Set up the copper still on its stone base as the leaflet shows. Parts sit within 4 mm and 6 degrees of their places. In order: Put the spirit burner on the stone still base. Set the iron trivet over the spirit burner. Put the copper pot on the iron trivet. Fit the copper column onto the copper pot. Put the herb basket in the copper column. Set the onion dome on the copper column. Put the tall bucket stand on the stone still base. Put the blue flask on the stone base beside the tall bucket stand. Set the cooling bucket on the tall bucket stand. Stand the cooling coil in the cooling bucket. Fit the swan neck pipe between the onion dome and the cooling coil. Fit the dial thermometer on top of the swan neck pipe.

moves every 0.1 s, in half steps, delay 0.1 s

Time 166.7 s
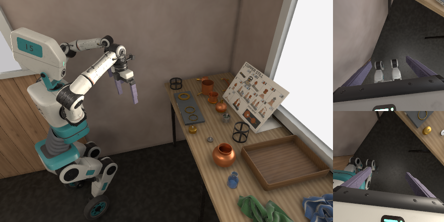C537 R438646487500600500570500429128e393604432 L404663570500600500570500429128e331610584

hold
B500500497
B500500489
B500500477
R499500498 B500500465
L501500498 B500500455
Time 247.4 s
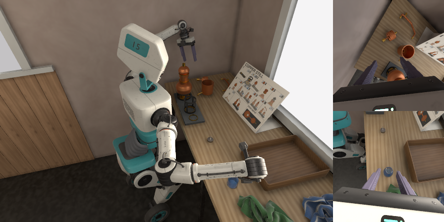C537 R565690389504587550600500492058e491650369 L538661621521597489577477440085e457626615

hold
hold
hold
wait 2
R500512508
R502524514
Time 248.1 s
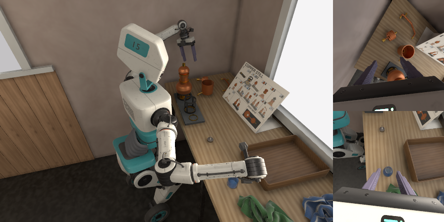C537 R565692390504587550600500492058e490650369 L538661621521597490577477440085e457626615

R504534522
R503538526
R501532520502498499500
R501522512
R502510506500500500500
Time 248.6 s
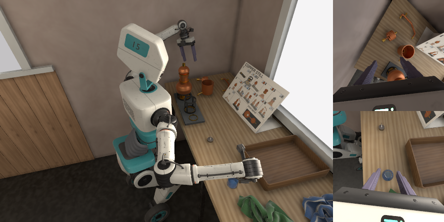C537 R566700395504586550600500493058e489652369 L538661621521597490577477440085e457626615

hold
hold
R500500500500500500460
R500500500500500500460
R500502500500500500460
hold
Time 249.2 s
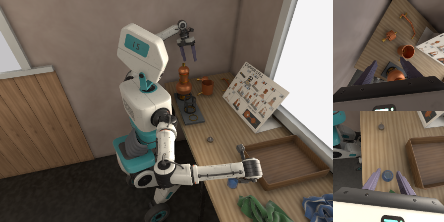C537 R566700396504587550600500493040e489652369 L538661621521597490577477440085e457626615

R500500500500500500460
hold
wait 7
R500486500
R498474501
R498466507500498500500
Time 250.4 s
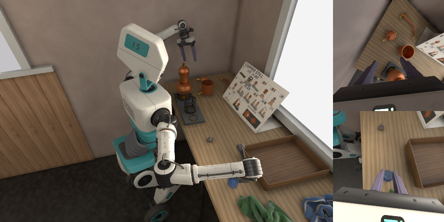C537 R566698396504587550600500493029e489652369 L538661621521597490577477440085e457626615

R496464518501494502500
R490466548501484502500
R484468581501474504500
R478472603501468504500
R474480614501466504500
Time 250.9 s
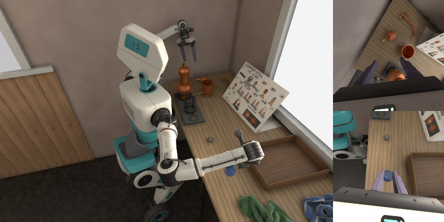C537 R562689412493587549599502510029e495651369 L538661621521597490577477440085e457626615

R471484617503466505500
R471486617503468505500
R472486619503472503500
R470488620503476503500
R470488620505478503500
